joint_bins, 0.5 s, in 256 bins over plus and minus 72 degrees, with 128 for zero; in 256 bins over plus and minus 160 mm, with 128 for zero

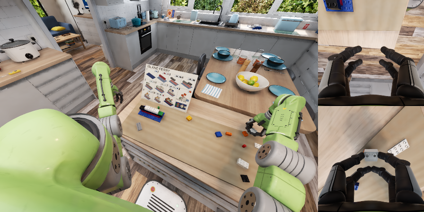R joints 13 44 40 17 137 124 -108, 661 -334 80, -1 0 -100, -62 -79 0, 26, tips 19 -20 146, 18 22 146, -18 7 141, -18 -7 142. L joints 46 2 90 24 67 -156 23, 405 527 147, 0 0 -100, -100 -4 0, 43, tips 18 30 146, 18 -29 146, -18 -30 146, -18 30 147. Torso joints 719. Base. Camera 104 32 684, 59 31 -75, 46 -89 0

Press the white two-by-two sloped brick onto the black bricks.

129 128 128 128 129 128 128 22 128 128 128 128 127 128 128 128 128 128 128 128 127 127 130 128 128 128 129 88 128 128 128 128 128 128 128 128 128 128 128 128 128 127 228 128
